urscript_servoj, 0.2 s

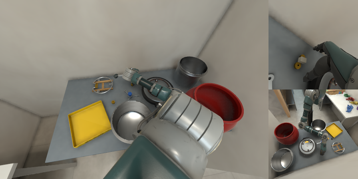R joints 3 40 -6 95 -2 -79 58, 474 -466 82, -9 -21 -97, 64 -76 11, 96, tips 15 -12 123, 21 101 126, 4 106 125, -12 107 122, -28 102 103. Torso joints 775. Base. Head -48 56. Camera 100 -58 734, 37 -41 -83, -74 -67 0
servoj([0.0455, 0.7065, -0.1105, 1.6631, -0.0405, -1.3766, 1.0178])
rq_move(0)
set_thumb([0.015, -0.012, 0.123])
set_index([0.021, 0.101, 0.126])
set_middle([0.004, 0.106, 0.125])
set_ring([-0.012, 0.107, 0.122])
set_little([-0.028, 0.102, 0.103])
set_torso([0.775])
set_base([0.000, 0.000, 0.0000])
set_head([-0.8382, 0.9764])

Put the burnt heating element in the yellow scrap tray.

servoj([0.0030, 0.7652, -0.0551, 1.7330, 0.0335, -1.3810, 0.9697])
rq_move(30)
set_thumb([0.015, -0.003, 0.125])
set_index([0.021, 0.094, 0.126])
set_middle([0.004, 0.096, 0.125])
set_ring([-0.012, 0.096, 0.122])
set_little([-0.028, 0.098, 0.105])
set_head([-0.8371, 0.9764])
